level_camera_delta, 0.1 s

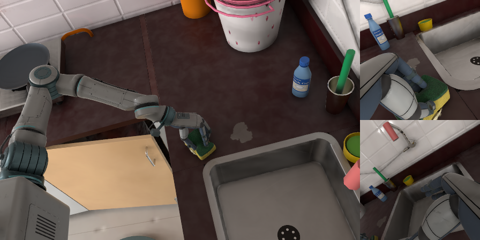R -129 800 111, 6 32 95, 100 5 -8, 93, tips 15 -10 122, 21 103 119, 4 105 123, -13 105 119, -28 101 98. L -134 957 528, 22 91 -36, -97 15 -20, 27, tips 18 -21 123, 21 -61 122, 4 -64 124, -13 -64 120, -27 -58 108. Camera 1807, -18 82 54, 98 21 0

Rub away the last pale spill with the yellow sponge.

R501501500500500500500 L499507500499500501485t497492499i500500500m501504498r500502500l500500500
